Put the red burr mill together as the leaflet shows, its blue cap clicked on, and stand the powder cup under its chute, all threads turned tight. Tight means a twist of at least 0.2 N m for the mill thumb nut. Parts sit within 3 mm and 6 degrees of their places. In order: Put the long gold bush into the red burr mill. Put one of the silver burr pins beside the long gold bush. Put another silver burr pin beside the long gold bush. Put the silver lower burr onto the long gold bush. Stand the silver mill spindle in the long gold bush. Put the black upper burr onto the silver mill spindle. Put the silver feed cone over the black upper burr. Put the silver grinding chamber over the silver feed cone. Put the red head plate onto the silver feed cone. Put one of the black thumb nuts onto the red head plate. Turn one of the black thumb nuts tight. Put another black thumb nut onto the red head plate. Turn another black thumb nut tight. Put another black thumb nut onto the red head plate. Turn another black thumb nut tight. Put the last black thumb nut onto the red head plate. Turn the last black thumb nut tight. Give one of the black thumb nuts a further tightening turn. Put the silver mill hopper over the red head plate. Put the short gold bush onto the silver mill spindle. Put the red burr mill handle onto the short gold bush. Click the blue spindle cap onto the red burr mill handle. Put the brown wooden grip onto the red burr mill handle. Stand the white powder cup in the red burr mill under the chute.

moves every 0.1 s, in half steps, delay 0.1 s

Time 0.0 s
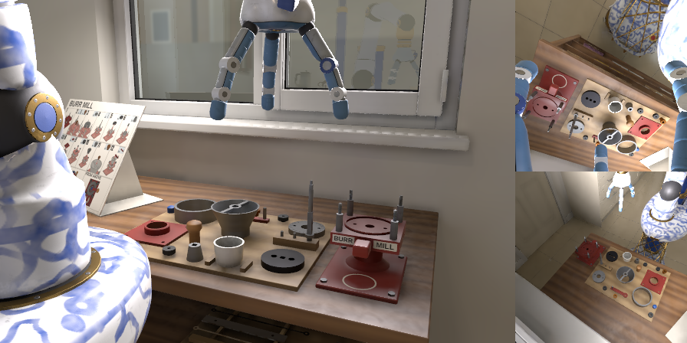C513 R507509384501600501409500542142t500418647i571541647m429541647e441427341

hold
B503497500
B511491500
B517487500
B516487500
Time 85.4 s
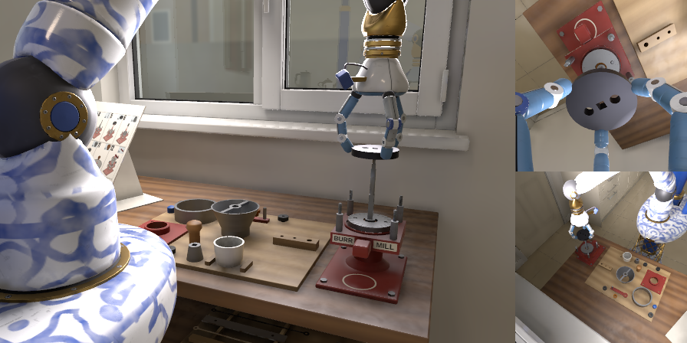C513 R553530433501600500487500599073t500456646i539523646m461523646e482445400

R500502500
R500504500
R500508500
R498508498
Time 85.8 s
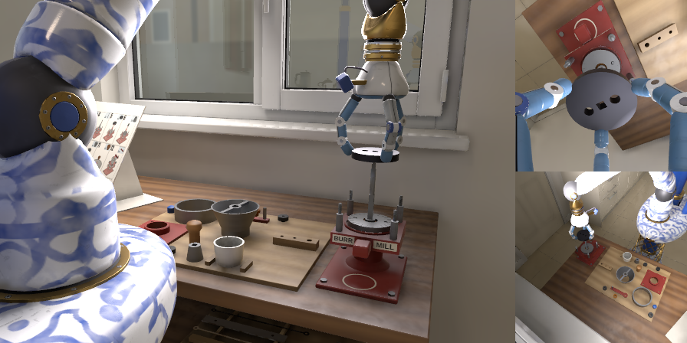C513 R553532433501600500487500599073t500456646i539523646m461523646e482446400

R498508498
R500508500
R500510500
R500508500
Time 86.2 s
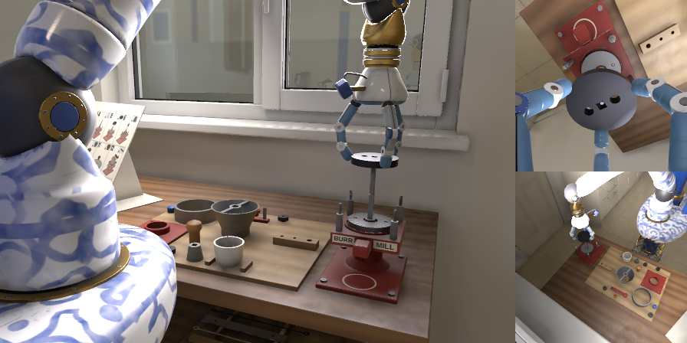C513 R553535433501600500487500599073t500456646i539523646m461523646e482446401

R500508498
R500508498
R500508500
R498508500
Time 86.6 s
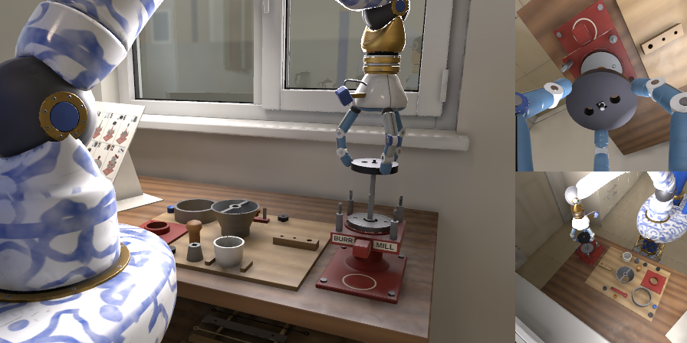C513 R553537432501600500487500599073t500456646i539523646m461523646e483447401

R498508500e499506510
R500508500
R500508500i465479486m534478486
R500508498
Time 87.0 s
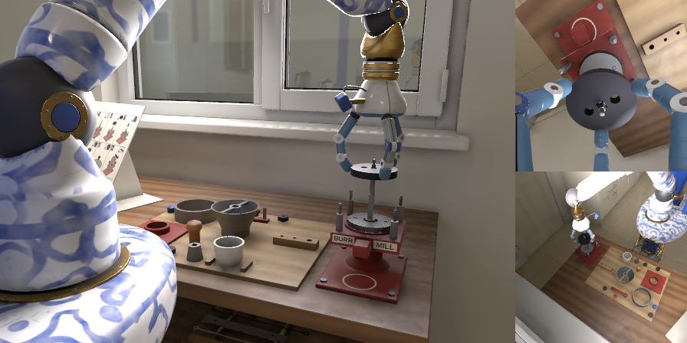C513 R553539433501600500487500599073t500456646i539523646m461523646e483448403

R500508498
R500508500
R500508500
R500508500
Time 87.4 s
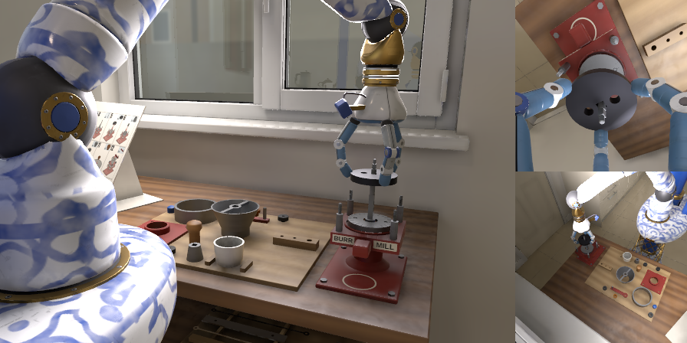C513 R553542433501600500487500599073t500456646i539523646m461522646e483449403

R500506500
R498506500
R498508498
R500510498
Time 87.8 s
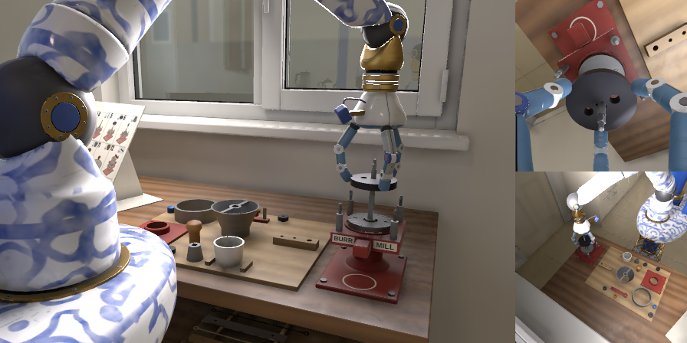C513 R553544433501600500487500599073t500456646i539523646m461522646e484449404

R500508500
R500508500
R500508500
R500508498
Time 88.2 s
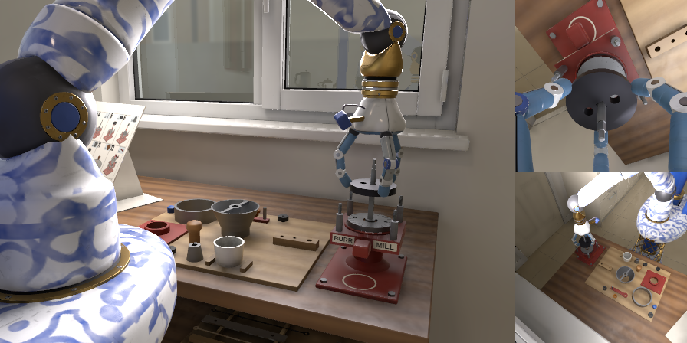C513 R553546433501600500487500599073t500456646i539523646m461522646e485450404

R500508498
R500508500
R500508500
R498508500
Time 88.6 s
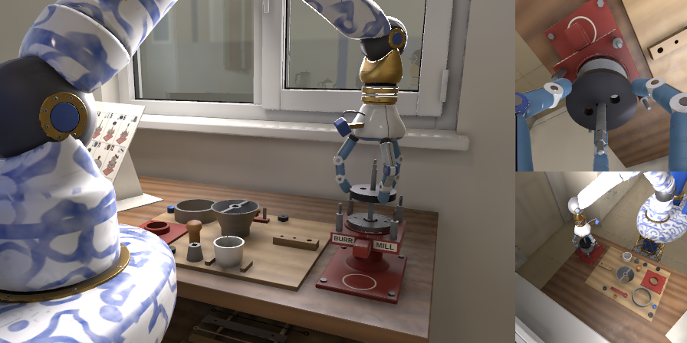C513 R553549433501600500487500599073t500456646i539523646m461522646e485451405

R498508500
R500508500
R500508498
R500508498
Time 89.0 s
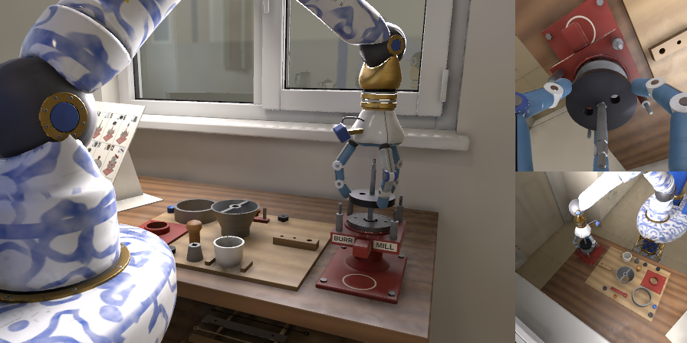C513 R553551433501600500487500599073t500456646i538523646m461522646e486452405

R500508500
R500508500
R500508500
R500508498
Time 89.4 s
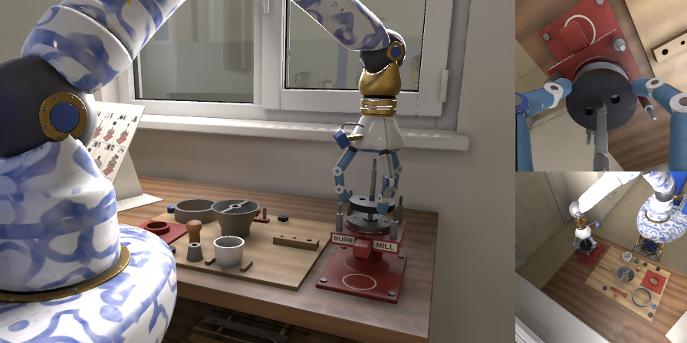C513 R553554433501600500487500599073t500456646i539523646m461522646e487453406

R500508498
R500508498
R500508500
R500508500i466478486m535480486
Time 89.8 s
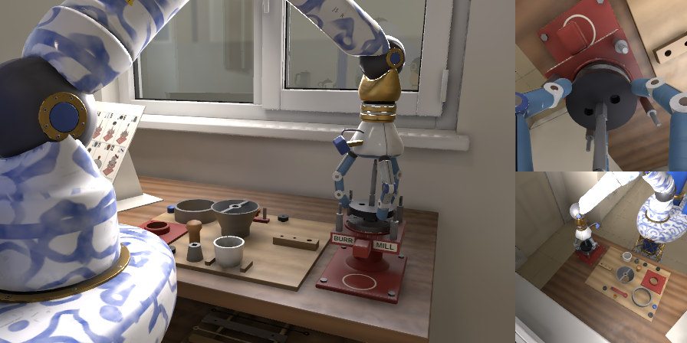C513 R553556432501600500487500599073t500456646i539523646m461522646e487454406

R500506500
hold
R500502500t500521495i473483491m527484491
R500500500t500507499i490494499m509494499
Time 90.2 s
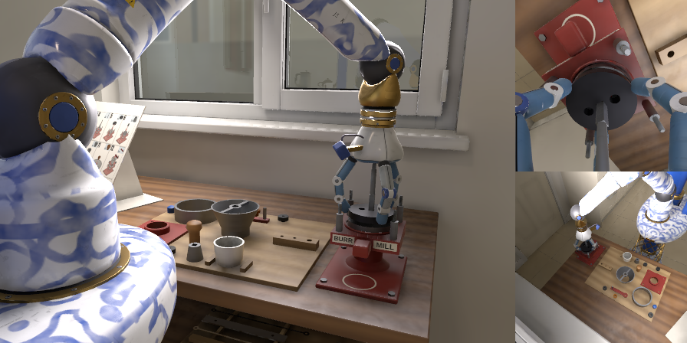C513 R553558432501600500487500599073t500456646i539522646m461523646e488454407

Rt500499500i500501500m499500500
R500496500t500499500i501501500
Rt500499500i501501500m499501500
Rt500498500i502501500m498501500
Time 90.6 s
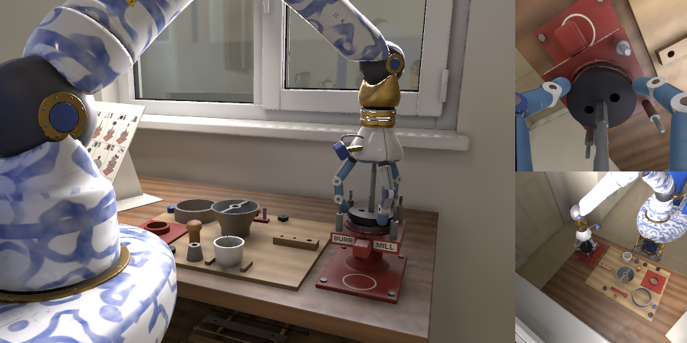C513 R553557433501600500487500599077t500454646i540524647m460523646e488454406

Rt500495500i504502500m495503500
Rt500495500m496502500
hold
hold
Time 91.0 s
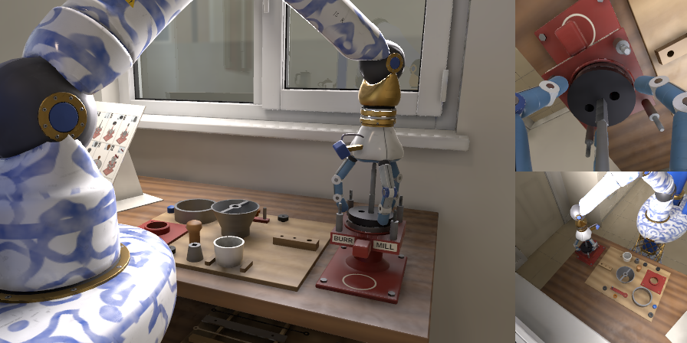C513 R553557433501600500487500599085t500449646i544525647m456526646e488454407

hold
R498496500
R496478500
R492456499t500503500i498499500m503498500
R470444500t500509500i493496500m507496500
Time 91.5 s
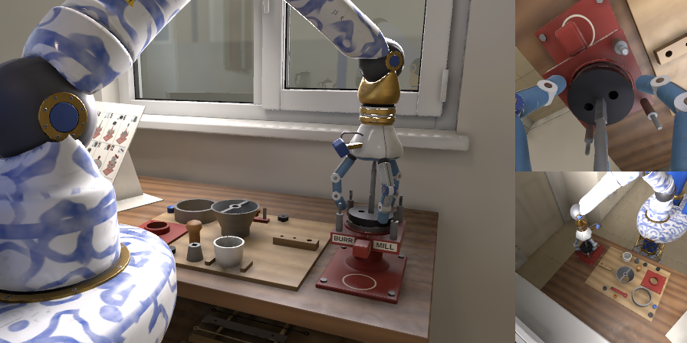C513 R553554433501600500487500599086t500449646i544525647m456526646e486452405

R442444503t500512500i490494500m510494500
R414462503t500512500i490494500m510494500
R396482504t500512500i490494500m510494500
R390502505t500511500i489494500m510494500
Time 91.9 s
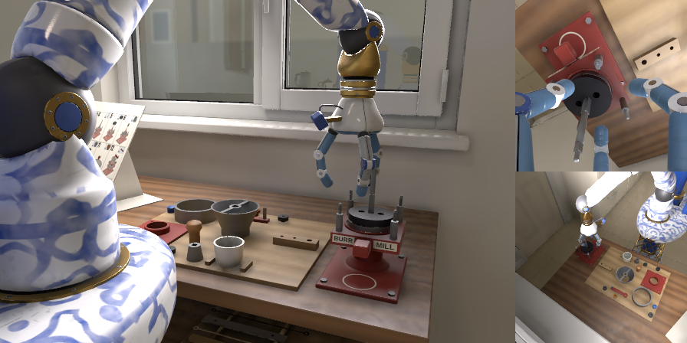C513 R539545433501600501487499599062t500462646i535520647m466520646e473441400

R388516505t500511500i489494500m510494500e441470485
R392524505t500506499i491495498m508495498e447478488
R392528505498498502500t500501500i499499500m501500500
R394532502t500501500i498498499m502499500
